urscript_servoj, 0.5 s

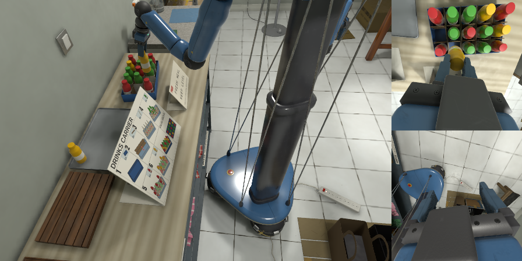R joints 49 4 110 0 -114 -49, 321 -495 974, 0 0 -100, 0 -100 0, 94. L joints 35 17 106 -7 -109 24, 457 516 1052, 12 23 -97, 89 -45 0, 29. Torso joints 798. Base. Camera -736 491 1761, 64 -11 -76, -25 -96 -7
servoj([0.8586, 0.0731, 1.9157, -0.0018, -1.9890, -0.8596]) # right
rq_move(0) # right
servoj([0.6192, 0.3011, 1.8440, -0.1241, -1.9103, 0.4250]) # left
rq_move(176) # left
set_torso([0.798])
set_base([0.000, 0.000, 0.0000])

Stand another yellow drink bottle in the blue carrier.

servoj([0.8595, 0.0726, 1.9169, -0.0013, -1.9893, -0.8602]) # right
servoj([0.6232, 0.2736, 1.8061, -0.1195, -1.8443, 0.4310]) # left
rq_move(191) # left
